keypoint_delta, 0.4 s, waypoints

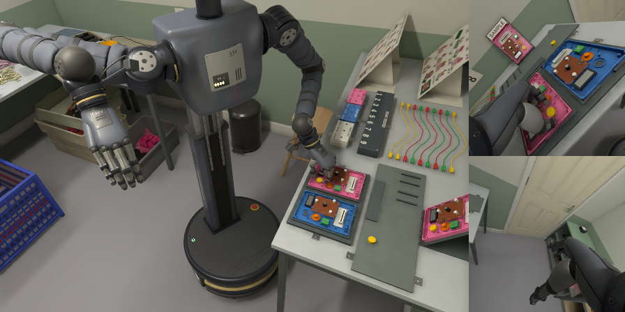R -267 475 504, 0 100 0, 51 0 -86, 96, tips 15 -12 123, 21 106 124, 4 106 125, -13 107 122, -28 104 102. L 255 908 826, 0 100 1, -75 -1 66, 17, tips 15 -24 125, 16 -69 126, 6 -44 69, -10 -41 61, -21 -40 55. Base. Camera 1740, -5 68 73, 100 7 0

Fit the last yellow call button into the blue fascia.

R500500500 L502478495504501497497501503t500500500i499500500m500500502r500500502l500500502 B500500500
